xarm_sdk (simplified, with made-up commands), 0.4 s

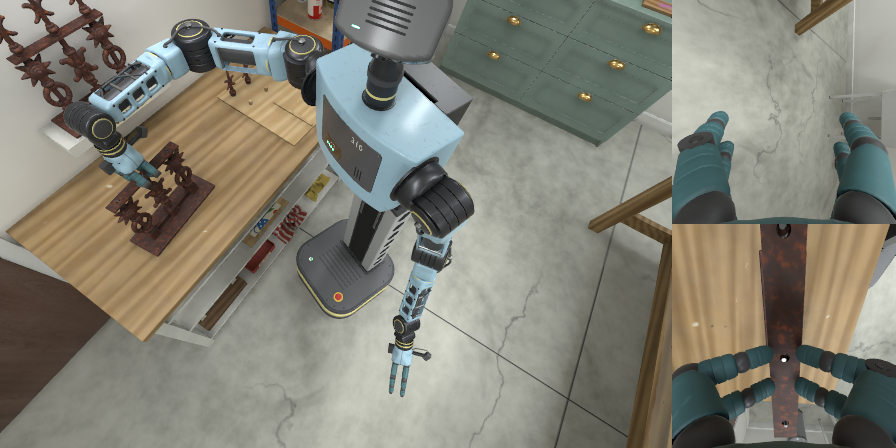R 540 -342 1058, -1 0 -100, -45 89 0, 18, tips 19 -16 109, 19 18 109, -19 18 109, -19 -16 109. L 196 516 618, 41 59 -70, 69 30 66, 112, tips 19 66 131, 19 -66 131, -19 -66 131, -19 66 131. Base. Camera 438 329 1827, -30 -31 -90, -81 59 7
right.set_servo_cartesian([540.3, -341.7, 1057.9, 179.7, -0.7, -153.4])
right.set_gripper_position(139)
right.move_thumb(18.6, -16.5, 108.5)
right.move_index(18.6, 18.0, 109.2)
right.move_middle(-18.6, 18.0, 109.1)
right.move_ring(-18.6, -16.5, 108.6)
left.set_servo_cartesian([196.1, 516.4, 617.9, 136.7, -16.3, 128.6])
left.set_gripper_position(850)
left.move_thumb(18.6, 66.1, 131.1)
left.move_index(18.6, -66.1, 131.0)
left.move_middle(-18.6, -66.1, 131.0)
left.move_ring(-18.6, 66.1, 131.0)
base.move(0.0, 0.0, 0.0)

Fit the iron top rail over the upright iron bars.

right.set_servo_cartesian([540.2, -341.7, 1052.5, 179.8, -0.7, -153.4])
right.set_gripper_position(25)
right.move_thumb(18.6, -3.5, 98.5)
right.move_index(18.6, -2.0, 92.2)
right.move_middle(-18.6, -2.0, 92.1)
right.move_ring(-18.6, 2.0, 93.1)
left.set_servo_cartesian([196.0, 516.4, 617.8, 136.7, -16.3, 128.6])
left.move_ring(-18.6, 66.2, 131.0)
